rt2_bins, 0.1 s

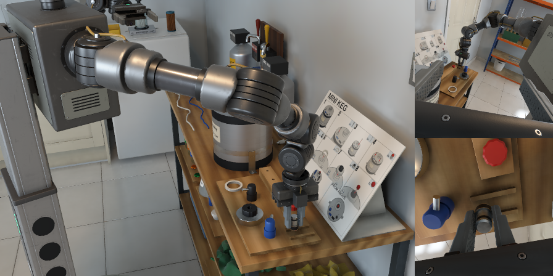R 458 -504 53, 0 0 -100, 95 -30 0, 24. L 376 229 487, -4 -99 -11, -100 3 7, 110. Camera -233 -1286 833, 44 78 -45, 86 -51 -5

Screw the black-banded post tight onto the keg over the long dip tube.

0 129 135 142 127 128 133 255 128 128 128 128 128 128 0
